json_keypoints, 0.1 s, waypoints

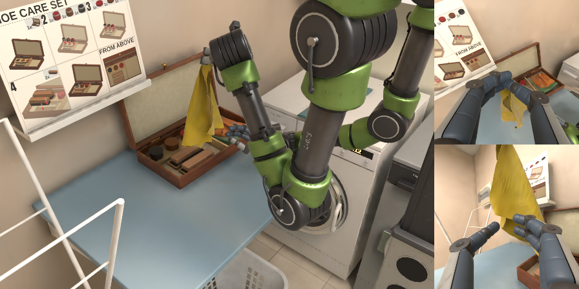R 465 4 1102, 62 65 43, 72 -69 1, 22, tips 0 -20 145, 12 19 147, -12 19 146. L 510 44 1352, 88 -29 -37, -42 -84 -35, 0, tips 0 0 143, 12 0 145, -12 -9 147. Base. Camera -179 808 1815, 53 -61 -59, -75 -66 -1
{"right": {"points": [390.2, -74.5, 1050.5, 450.0, 18.3, 1101.8, 480.2, -10.7, 1102.1], "thumb": [0.0, -20.3, 145.0], "index": [11.5, 18.7, 146.7], "middle": [-11.5, 18.7, 146.4]}, "left": {"points": [404.1, 78.4, 1396.4, 505.8, 35.7, 1348.1, 514.2, 52.4, 1355.1], "thumb": [0.0, 0.0, 143.3], "index": [11.5, 0.0, 144.6], "middle": [-11.5, -8.8, 146.9]}, "base": [0.0, 0.0, 0.000]}

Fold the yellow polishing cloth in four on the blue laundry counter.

{"right": {"points": [399.2, -56.0, 1036.4, 458.5, 33.5, 1093.9, 488.0, 4.2, 1094.1], "thumb": [0.0, -20.4, 145.0], "index": [11.5, 18.3, 146.2], "middle": [-11.5, 19.0, 146.4]}, "left": {"points": [405.1, 71.5, 1396.3, 506.7, 28.5, 1348.1, 515.1, 45.3, 1355.1], "thumb": [0.0, -25.3, 125.7], "index": [11.5, 19.1, 133.0], "middle": [-11.5, 16.3, 133.8]}, "base": [0.0, 0.1, 0.000]}
